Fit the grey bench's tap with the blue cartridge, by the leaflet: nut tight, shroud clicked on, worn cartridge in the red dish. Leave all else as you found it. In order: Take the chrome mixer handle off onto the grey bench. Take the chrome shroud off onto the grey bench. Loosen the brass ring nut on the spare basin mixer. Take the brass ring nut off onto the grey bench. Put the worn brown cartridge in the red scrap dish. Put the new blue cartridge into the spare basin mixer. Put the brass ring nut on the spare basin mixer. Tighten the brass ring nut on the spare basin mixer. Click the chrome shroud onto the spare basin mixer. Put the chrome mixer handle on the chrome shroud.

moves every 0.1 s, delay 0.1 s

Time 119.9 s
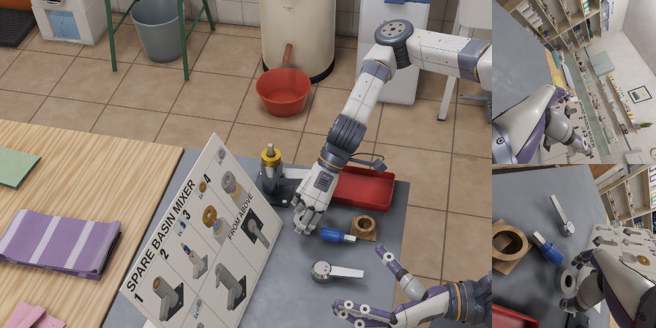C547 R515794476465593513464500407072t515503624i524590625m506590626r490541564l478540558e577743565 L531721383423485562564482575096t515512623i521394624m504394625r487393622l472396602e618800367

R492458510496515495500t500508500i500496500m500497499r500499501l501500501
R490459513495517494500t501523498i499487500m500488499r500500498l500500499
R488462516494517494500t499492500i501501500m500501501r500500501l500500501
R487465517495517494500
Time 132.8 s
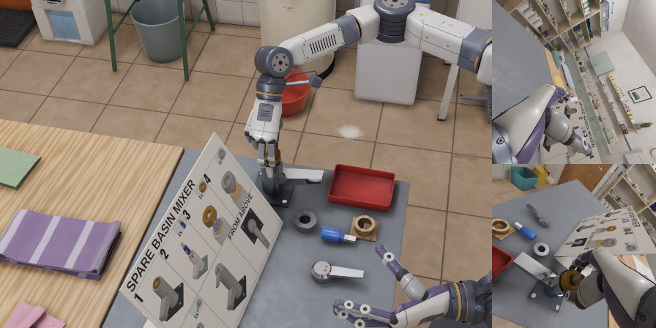C547 R496772505500600501479501402039t515520624i524573625m506574625r490543556l478542551e573722564 L531721383423485562564482575096t515512623i521394624m504394625r487393622l472396602e617800367

R499499501499485499500t500499500i500502500m500501500
Rt500497500i499504500m500504500
Rt499493500i499506500m500506500r500500501l500500501
Rt499489500i499510500m500510500r500497503l500498504
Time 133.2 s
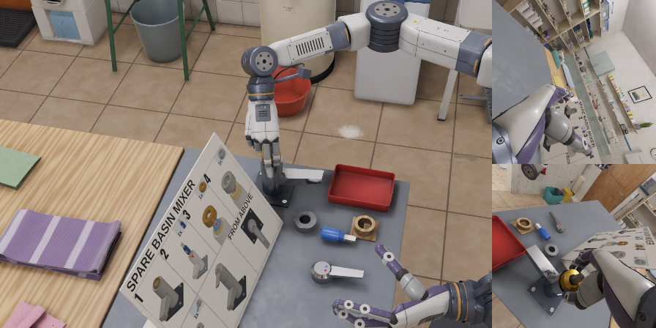C547 R496772505500600500500500400045t516517624i524576625m506577625r490543556l478542551e568724558 L531721384423485562564482575096t515512623i521394624m504394625r487393622l472396602e617800367

Rt499493500m500507500r500498506l500499503
Rt500497500i500503500m500502500r500499504l501498505
Rt500501500r500500503l500500503
R500500500500515500500r500500502l500500503
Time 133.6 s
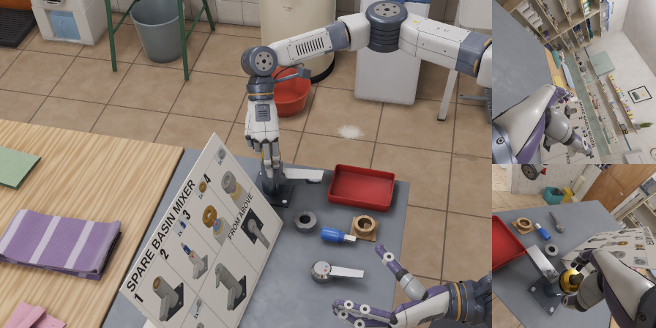C547 R496772505501600500500500400060t515509624i523584625m506584625r490541561l478540555e568724558 L531721383423485562564482575096t515512623i521394624m504394625r487393622l472396602e617800367

R500501500500536500500i500499500r500500502l500500502
R501500501500548500500r500500502
R501499501500549501500r500500502l501500501e524487526
R500499500500546501500r500500502l501500501
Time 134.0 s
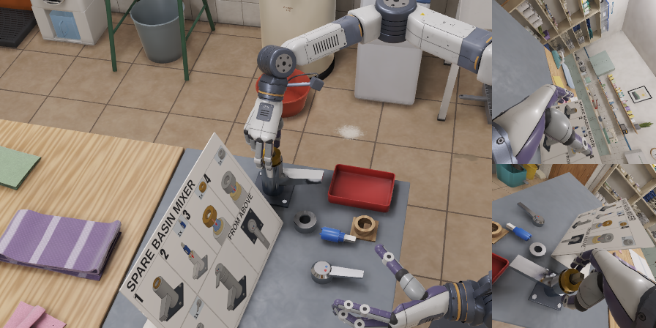C547 R496772506501600501454501411058t515510624i524583625m506583625r490541564l478540558e574723565 L531721384423485562564482575096t515512623i521394624m504394625r487393622l472396602e618800367

R500500499499544501500r500500502
R500500499499542500500
R500499499499543500500r500499501l500499501
R500500500500545500500
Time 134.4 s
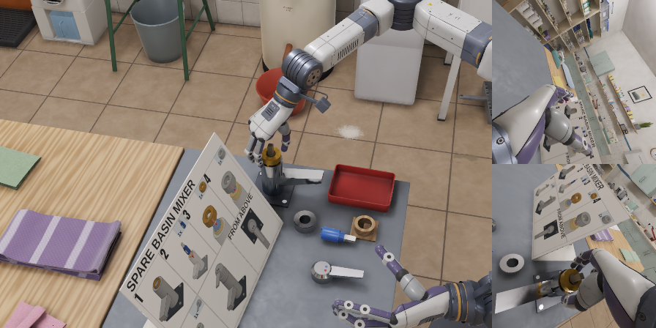C547 R496772505501600500412501452058t515510624i524583625m506583625r490541566l479540559e580718570 L531721383423485562564482575096t515512623i521394624m504394625r487393622l472396602e618800367

R500500499500547500500
R499500499500551500500
R499500500501555500500e474492470
R499500500501557500500
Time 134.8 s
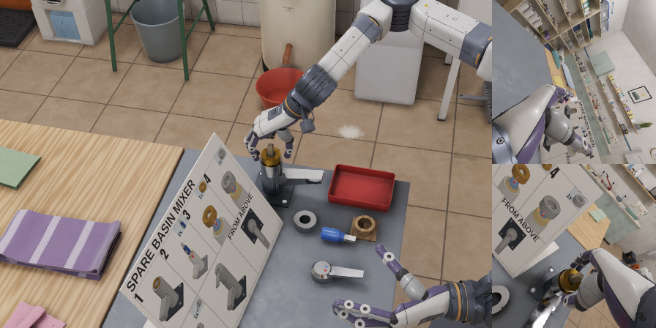C547 R496772505500600499401501517058t515510624i524583625m506583625r490540566l478539560e576716567 L531721384423485562564482575096t515512623i521394624m504394625r487393622l472396602e618800367

R499500500501557500500
R500500500501557499500e471499456
R500500500501557499500
R501501499501557499500e476495451
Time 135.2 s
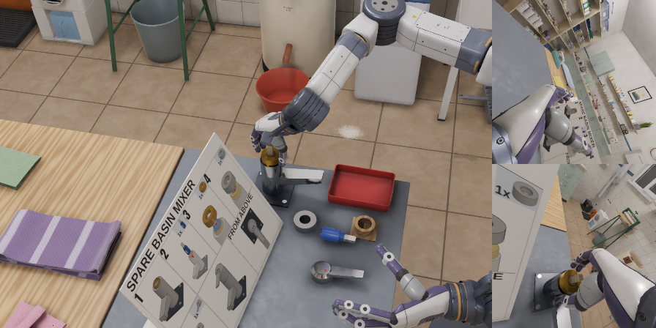C547 R496772506499600499441500581058t515510624i524583625m506583625r490540566l478539560e564715552 L531721383423485562564482575096t515512623i521394624m504394625r487393622l472396602e617800367

R501502499500557498500e480485449
R501500500500558498500e485476448
R501499500500557499500e487480448
R500498500501556500500e490496455
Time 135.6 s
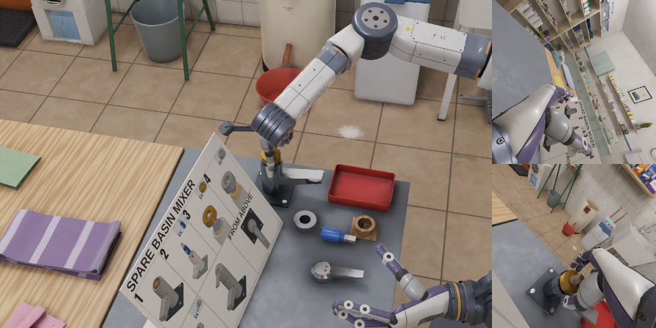C547 R496773505500600499515501599058t515510624i524583625m506583625r490540566l478539560e555710534 L531721383423485562564482575096t515512623i521394624m504394625r487393622l472396602e617800367

R500499500501552500500t500507500i500493500m500493500e492504461
R500500500500536499500t500512500i500488500m500488500
R499500499500517500500t500512500i500488500m500488500
R501500499500503500500t500503500i500499500m500499500
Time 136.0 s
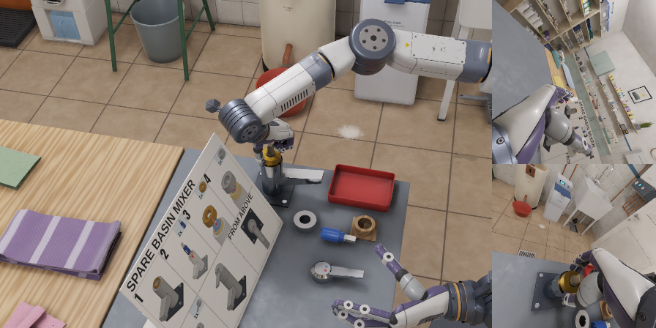C547 R496772505500600500569500573044t515517625i524575625m506575625r490540566l478539560e552709519 L531721383423485562564482575096t515512623i521394624m504394625r487393622l472396602e618800367

R501500500500492500500t502517496i499495498m500494497r500501498l501500498
R500500501499473500500t503534489i498487496m500486494r500500497e505485515
R500500501500455500500t504542484i498481495m500481493l501501497
R501499501500445500500t503540485r500500497
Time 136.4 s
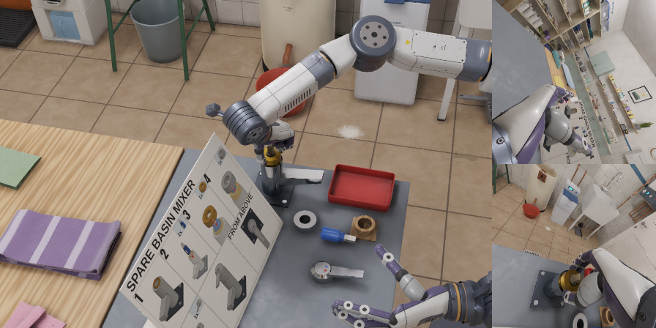C547 R496772505500600500552500585040t516520624i523574625m506574625r490540564l479539558e552708520 L531721383423485562564482575096t515512623i521394624m504394625r487393622l472396602e618800367

R501499502500444500500t503543483i498478494m500478492r500500497l501500497e514476534
R500499502500444500500t502542483l500500498
R501499502500443500500r500500497l500500498
R501499501500443500500t501542483i498480495m499480493l500500498e521488543
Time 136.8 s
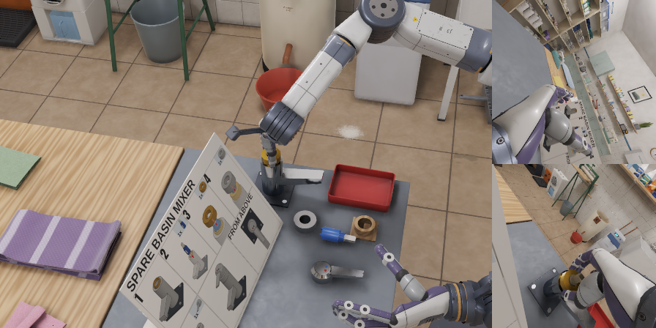C547 R496772505500600500478500598039t517520624i524572625m507573624r490540561l479540555e558699532 L531721383423485562564482575096t515512623i521394624m504394625r487393622l472396602e618800367

R501500501500444500500t501541484i498481495r500501497l500501498e522499547
R501500501500444500500t500539486m499481494l500501498
R501500502500444500500t500537487i498482496m500481494r500501498l500501498
R501500502500443500500t499535488m500482494r500501498
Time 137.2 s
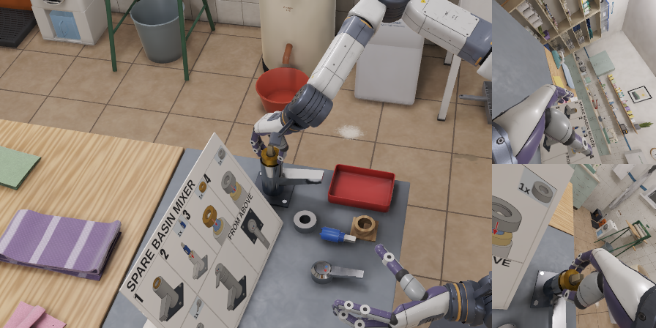C547 R496772505501600500416501555039t517520624i524573625m506574625r490541558l478541553e566697550 L531721383423485562564482575096t515512623i521394624m504394625r487393622l472396602e618800367

R501500501499445501500t499534489i497483496m500483494l500501499
R501500501499450501500t499532490i497483496r500501499l500501499e522510529
R501500502499454500500t499531490i497484496r499501499
R500500502500458500500t500530491m500483495r499502499
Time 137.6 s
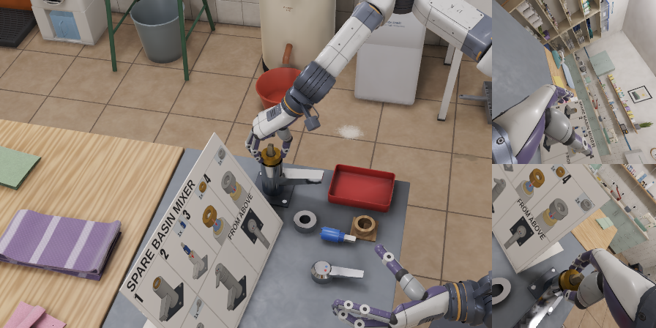C547 R496772505501600500401501486039t516521624i524574625m506575625r490542556l478542551e577702564 L531721383423485562564482575096t515512623i521394624m504394625r487393622l472396602e618800367

R500500502499461500500t500532490i498483496m500482494
R500500501499462500500t501535488i498481495m500481493e501526508
R500500501499461500500m500480493e497537505
R500499501500458500500e491543498
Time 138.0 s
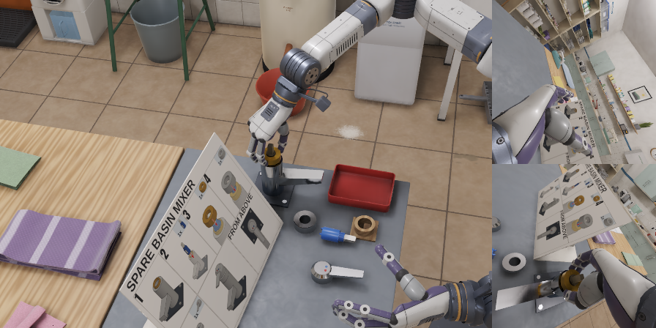C547 R496772505501600500422501437039t514520624i525573625m506575625r490543556l478542551e579708568 L531721383423485562564482575096t515512623i521394624m504394625r487393622l472396602e618800367

R499500502500455500500
R499500502499451500500
R500500501499449500500t502528492i497486497m500484495
R500500501499463500500t501511498i499495499m500494499
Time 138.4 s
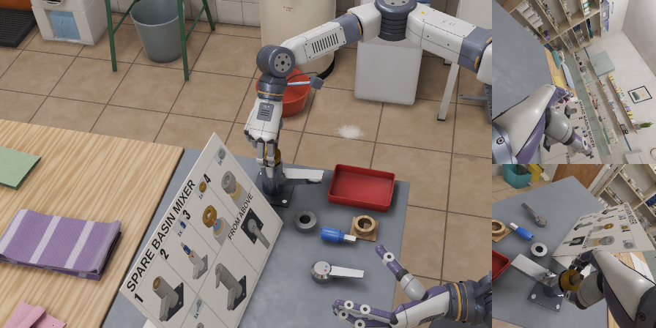C547 R496772505500600500474500403039t514520624i525573625m506575625r490543556l478542551e574722565 L531721383423485562564482575096t515512623i521394624m504394625r487393622l472396602e617800367

R500500501500481499500t500499500i500501500m500501500
Rt500497500i500503500m500503500
R500500500501498500500t499495500i500504500m500504500
Rt500489500i499510500m500510500r500499502l500499501
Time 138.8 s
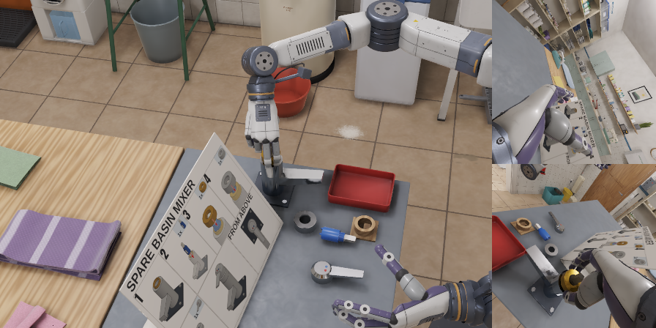C547 R496772505500600500499500400044t514518624i525576625m506578625r490543556l478542551e568724558 L531721383423485562564482575096t515512623i521394624m504394625r487393622l472396602e617800367

R500500500500500500500t500492500r500498506l501498505
Rt501496500i499504500m500503500r500498504l500498504
Rr500499507l501499506
R500500500500510500500r500499505
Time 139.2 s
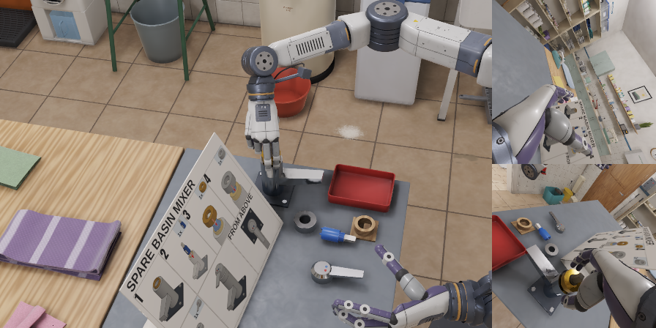C547 R496772505500600500500500400060t514510624i524584625m506585625r490541560l478540555e568724558 L531721383423485562564482575096t515512623i521394624m504394625r487393622l472396602e618800367

R499500500500530500500r500499505l501499504
R500500501500546500500r500500502l500500502
R501499501500549500500r500500501e525483527
R501498500499547500500
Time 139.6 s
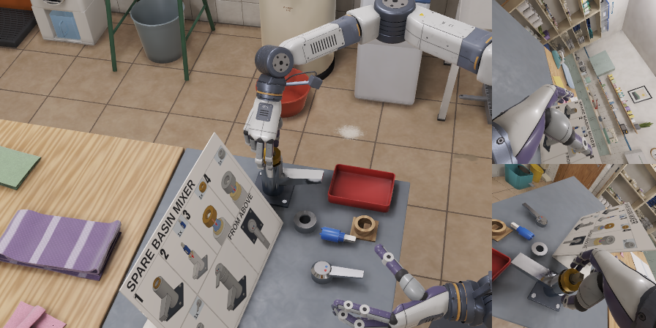C547 R496772506501600501459501409058t515510624i524583625m506583626r490540566l478539559e573723565 L531721384423485562564482575096t515512623i521394624m504394625r487393622l472396602e618800367

R500499499499544501500
R500500498500543501500
R500500499500542500500e501483499
R500499500500542500500
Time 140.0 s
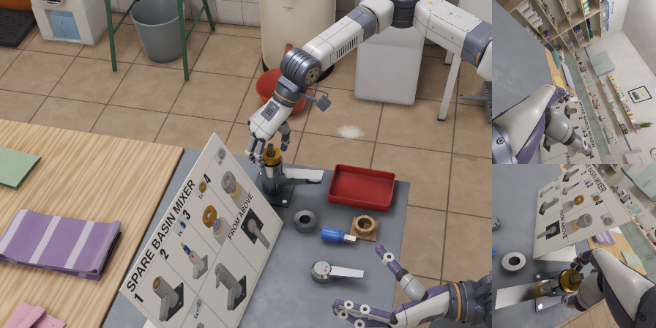C547 R496772505500600500414500449058t515510624i524583625m506583626r490540566l478539559e579716570 L531721383423485562564482575096t515512623i521394624m504394625r487393622l472396602e617800367

R500499500500542500500e492486490
R500500499500546500500
R499500499500551500500e479489475
R499500499500555500500
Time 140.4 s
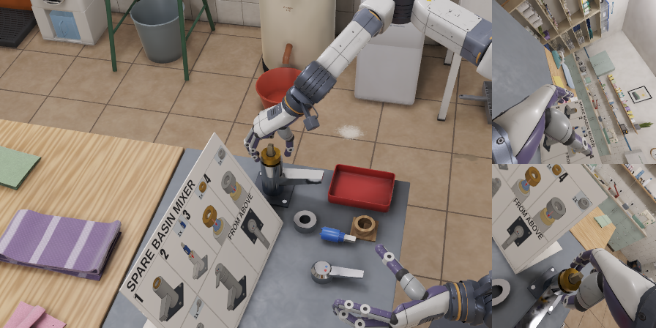C547 R496772505501600500400501506058t515510624i524583625m506583626r490540566l478539559e577711567 L531721383423485562564482575096t515512623i521394624m504394625r487393622l472396602e618800367

R499500500501557500500
R499501500501558500500e470494455
R500501500501557499500
R500500500501557499500
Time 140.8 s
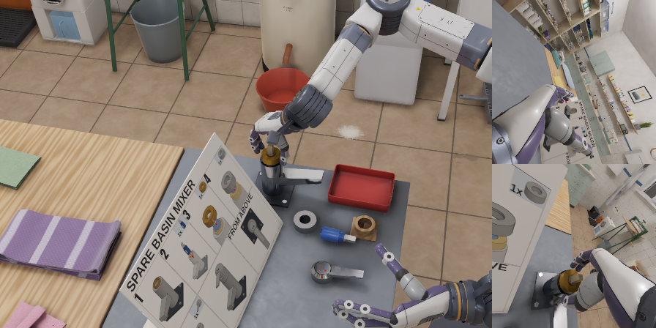C547 R496772505499600499432500574058t515510624i524583625m506583626r490540566l478539559e566708553 L531721383423485562564482575096t515512623i521394624m504394625r487393622l472396602e617800367

R501501499500557499500e478505454
R501501499500557499500e482494451
R501501499500557498500e486489449
R500499499500557499500e488497453
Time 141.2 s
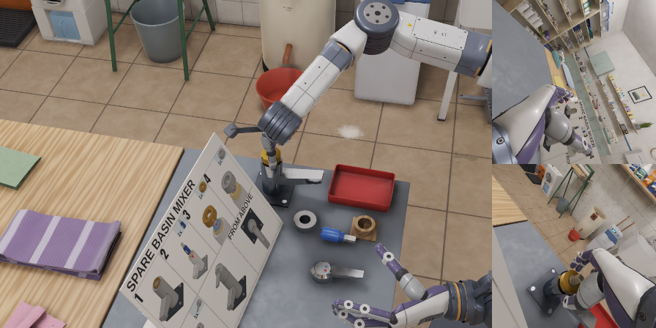C547 R496772506500600500504500600058t515510624i524583625m506583626r490540566l478539559e557708536 L531721384423485562564482575096t515512623i521394624m504394625r487393622l472396602e618800367

R500499499500556499500e490507458
R500499500500547500500t500512500i500488500m500488500
R500500500500528500500
Rt500512500i500488500m500488500
